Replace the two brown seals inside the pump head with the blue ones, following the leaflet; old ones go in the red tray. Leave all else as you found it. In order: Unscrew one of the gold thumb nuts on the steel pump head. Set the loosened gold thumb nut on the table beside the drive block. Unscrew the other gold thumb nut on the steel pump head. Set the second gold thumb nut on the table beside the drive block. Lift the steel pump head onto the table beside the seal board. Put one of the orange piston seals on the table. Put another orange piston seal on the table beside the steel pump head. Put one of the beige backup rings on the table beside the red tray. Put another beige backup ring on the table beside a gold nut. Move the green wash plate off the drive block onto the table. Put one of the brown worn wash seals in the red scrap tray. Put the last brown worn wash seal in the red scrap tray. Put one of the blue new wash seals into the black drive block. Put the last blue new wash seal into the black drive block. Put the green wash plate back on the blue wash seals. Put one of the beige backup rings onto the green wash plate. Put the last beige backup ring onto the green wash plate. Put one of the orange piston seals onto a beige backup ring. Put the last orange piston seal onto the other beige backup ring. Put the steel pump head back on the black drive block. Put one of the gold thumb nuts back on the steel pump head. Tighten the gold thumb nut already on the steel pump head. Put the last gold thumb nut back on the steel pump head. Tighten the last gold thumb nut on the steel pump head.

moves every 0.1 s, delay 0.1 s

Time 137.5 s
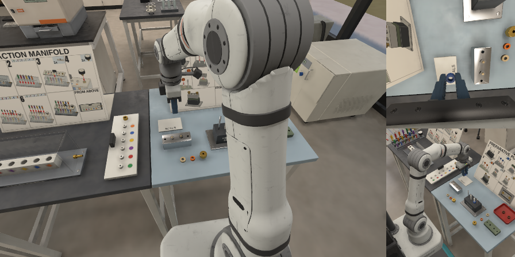C547 R485616378500600500518500402017e519519298

R548479484
R550482484
R551485484
R551489484
R550494484
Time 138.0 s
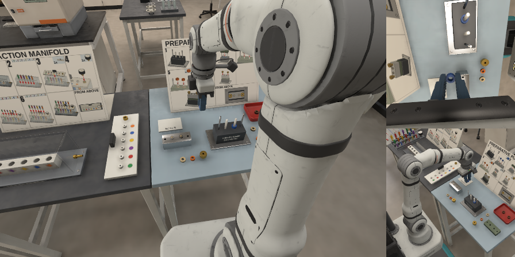C547 R510606370500600500518500402017e529515283

R544503486
R535511489
R520518494
R507520498
R501514500
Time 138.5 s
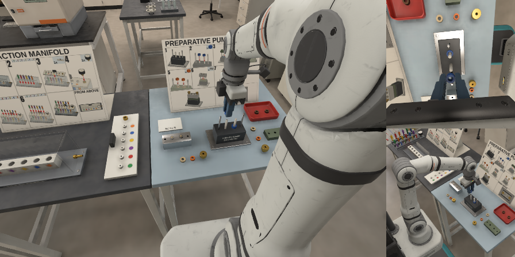C547 R528610365500600500518500402017e531514280

hold
hold
hold
R499504500
R500508500
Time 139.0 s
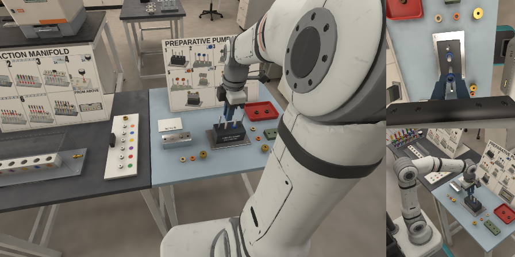C547 R528613365500600500518500402017e531514281

R500511500
R500512500
R500515500
R500517501
R500518500
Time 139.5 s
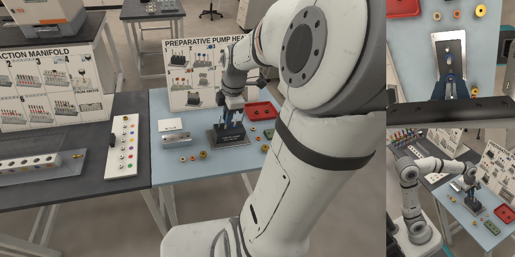C547 R528619365500600500518500402017e531515285

R500517500
R500514500
R500510500
hold
hold
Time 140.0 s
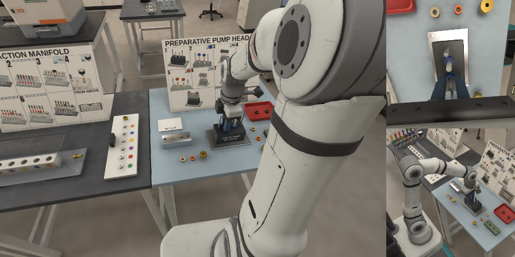C547 R528627365500600500518500402017e531515288

hold
R500500500500500500510
hold
hold
hold
hold
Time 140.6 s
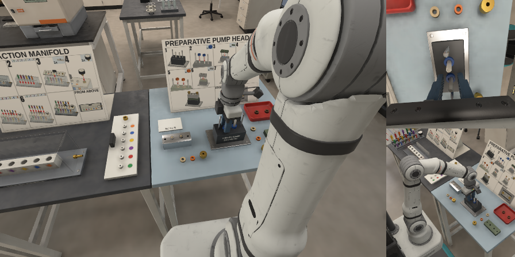C547 R528627365500600500518500402027e531515288

hold
R500494500
R500483500
R500468500
R500455500
R502451500
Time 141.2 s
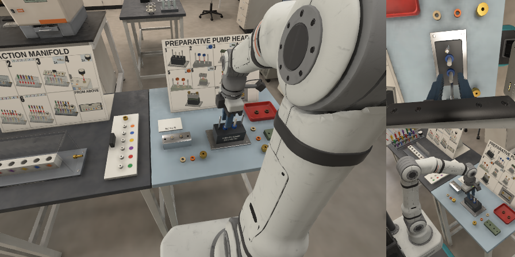C547 R528615365500600500518500402027e531514282

R507456500
R519472502500500500528
R534491503
R545508504
R550519504
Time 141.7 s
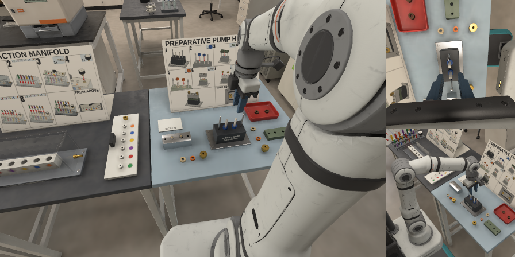C547 R540604367500600501518501402037e532514279

R550526504
R549529504
R548530504
R548532504
R547533504
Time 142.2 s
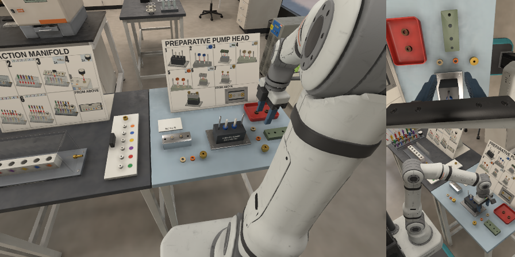C547 R565618369499600500518500402055e539516290

R545533504
R539529504
R530523503
R518515502
R508506501
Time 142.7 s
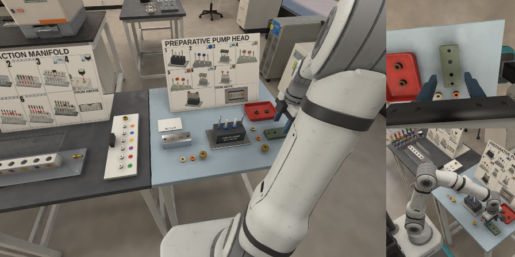C547 R583631370500600500518500402055e548521301

R502501500
hold
hold
R499508500499500500500
R499517500
R500521500
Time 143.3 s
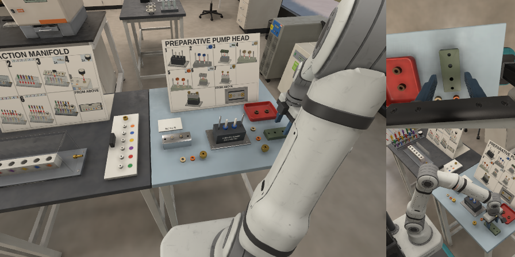C547 R583634371500600500518500402055e550522303

R500519500
R500514499
R500510500
hold
hold
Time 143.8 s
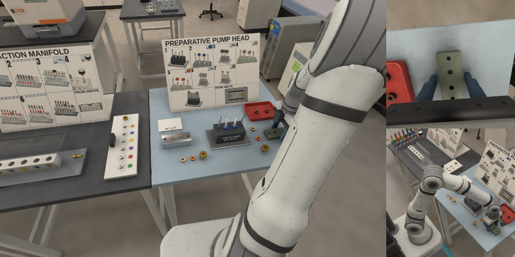C547 R583641371500600500518500402055e551523306

R500500500
R500500500500500500482
hold
hold
hold
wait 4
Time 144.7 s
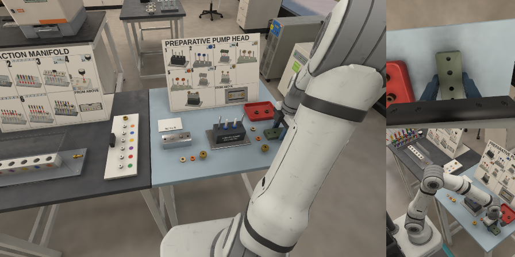C547 R583642371500600500518500402044e551523306

hold
R500500500500500500493
R500500500500500500504
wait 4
R500489499
R499477499
R495462500
R489453500
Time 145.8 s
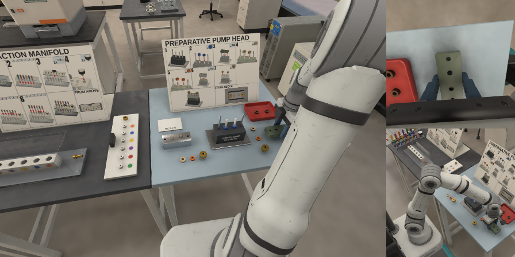C547 R583633370500600500518500402044e549521302

R481450499
R474452498
R466458497
R460463497
R455469496
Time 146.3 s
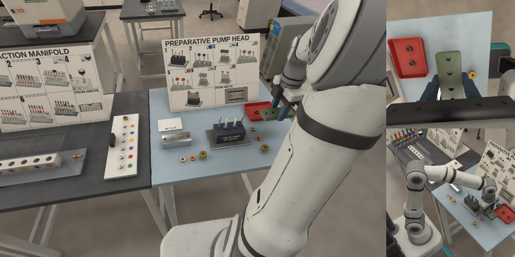C547 R568610369501600500518500402044e539516288

R452475497
R449482496
R447488496
R447497496
R450506497
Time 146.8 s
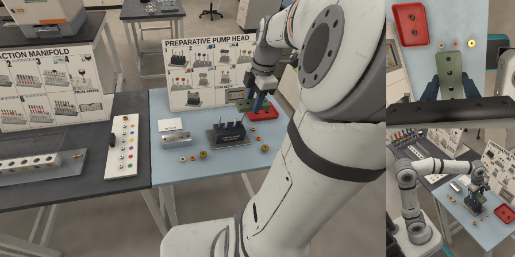C547 R542601367501600500518500402044e533514279

R465514498
R481517499
R493513499
hold
hold
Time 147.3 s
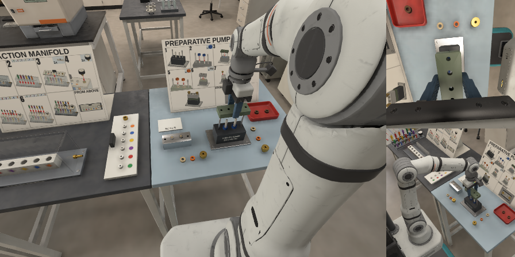C547 R532607366500600499518499402044e531514280

hold
R500504500
R500508500501500500500
R500512500
R501513500
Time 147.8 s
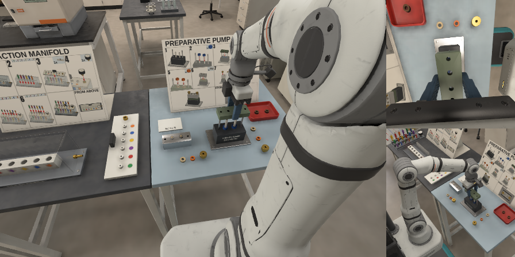C547 R532610366500600500518500402044e531514280

R500516500
R500519500
R500521500
R500520500
R500519500
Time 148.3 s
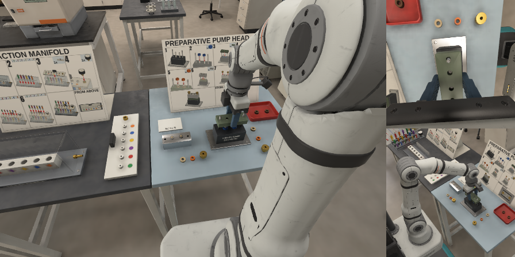C547 R532620366500600500518500402044e531515285

R500518500
R500514500
R500509500
R500505500
hold
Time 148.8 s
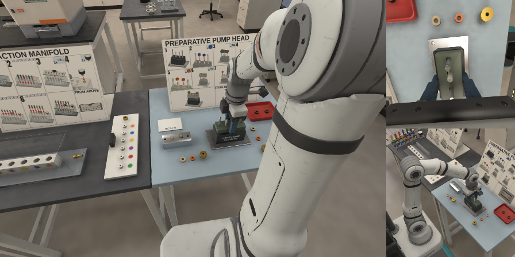C547 R532626366500600500518500402044e532516289

hold
R500500500
hold
hold
hold
R500500500500500500512
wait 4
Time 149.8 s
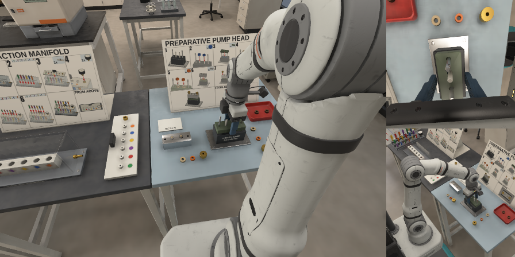C547 R532626366500600500518500402056e532516289

hold
R500496500
R500487500
R500474500
R500461500
R501455500
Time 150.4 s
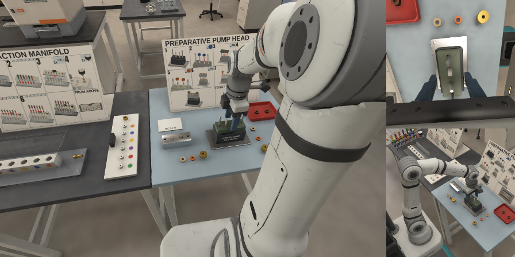C547 R532617366500600500518500402056e531515283

R503459500
R510470504499500500474
R524484510
R536500515
R542514517
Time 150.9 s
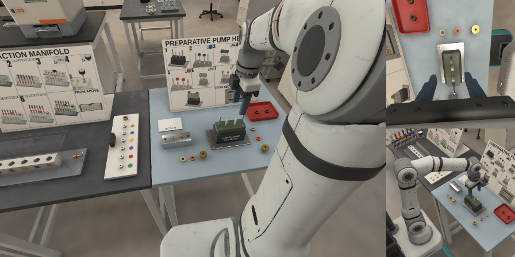C547 R541604370500600500518500402047e533514282

R541526516
R537535514
R530542512
R522546509
R514545506
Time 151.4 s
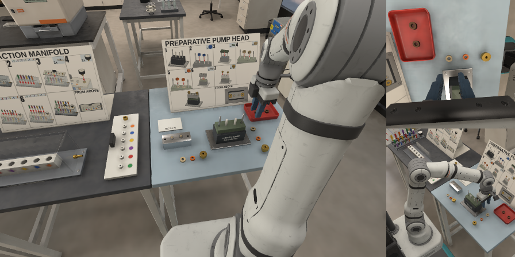C547 R558622377500600499518499402030e539518298

R507536503
R503524501
R501511500
hold
hold
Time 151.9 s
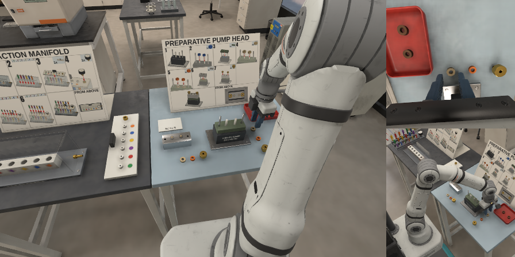C547 R560633378500600500518500402030e541521304

R499507500
R499515500
R499518500
R500516500
R500512499
